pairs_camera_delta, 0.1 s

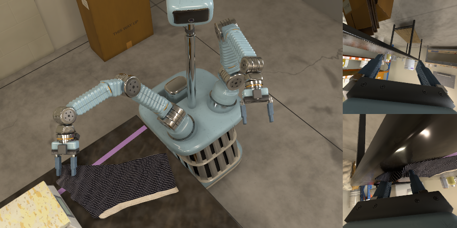R -411 228 1520, 1 100 6, 100 -1 -6, 49. L 339 24 1522, 8 99 -15, 100 -8 -1, 93. Camera 2250, -6 -59 -80

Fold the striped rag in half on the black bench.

R: position x=+1 y=+1 z=+1 rotation rx=+0.1 ry=+0.0 rz=+0.0 grip=-5 | L: position x=+0 y=+0 z=+0
